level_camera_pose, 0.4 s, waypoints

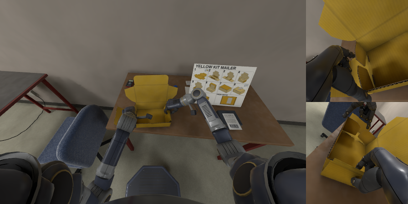R 108 608 382, -18 98 0, -98 -17 10, 3, tips 13 33 123, 17 58 123, 7 45 63, -10 43 56, -22 41 51. L -125 584 335, -3 99 12, 21 12 -97, 72, tips 15 12 123, 15 -106 124, 6 -44 75, -10 -40 66, -22 -39 60. Base. Head 0 52. Camera 665, 0 78 62, 100 0 0
R527652345482598500402483510003t500500500i500500500m500500500r500500500l500500500 L469646334497599512521512403072t500500500i500500500m500500500r500500500l500500500 B500500500 E500500

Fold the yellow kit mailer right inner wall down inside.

R527653345483599500402483510000t508530487i506472484m500500501l501500501 L469648334497599512521512403072t501500500
